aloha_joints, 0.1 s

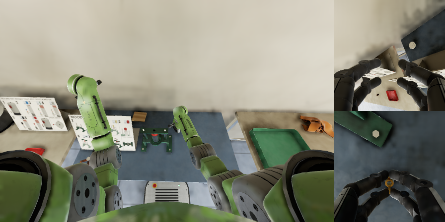R joints -14 7 31 45 31 -100 16, 523 -89 35, 0 0 -100, 87 49 0, 0, tips 18 -7 146, 18 6 146, -18 7 146, -18 -7 146. L joints 20 -9 64 79 16 -114 64, 551 463 409, 45 55 -71, -38 -60 -71, 28, tips 18 22 147, 18 -22 147, -18 -22 147, -18 22 147. Torso joints 808. Base. Head 0 54. Camera 107 1 884, 58 0 -81, 0 -100 0
[0.346, -0.155, 1.119, 1.377, 0.285, -1.983, 1.116, 0.22, 0.018, 0.022, 0.147, 0.018, -0.022, 0.147, -0.018, -0.022, 0.147, -0.018, 0.022, 0.147, -0.243, 0.126, 0.547, 0.782, 0.533, -1.744, 0.272, 0.00, 0.018, -0.007, 0.146, 0.018, 0.006, 0.146, -0.018, 0.007, 0.146, -0.018, -0.007, 0.146, 0.808, 0.000, 0.000, 0.000, -0.001, 0.950]

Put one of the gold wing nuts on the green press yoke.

[0.346, -0.155, 1.119, 1.377, 0.285, -1.983, 1.116, 0.22, 0.018, 0.022, 0.147, 0.018, -0.022, 0.147, -0.018, -0.022, 0.147, -0.018, 0.022, 0.147, -0.266, 0.099, 0.629, 0.812, 0.586, -1.860, 0.270, 0.00, 0.018, 0.012, 0.134, 0.018, -0.023, 0.127, -0.018, -0.023, 0.127, -0.018, 0.024, 0.127, 0.808, 0.000, 0.000, 0.000, -0.001, 0.950]
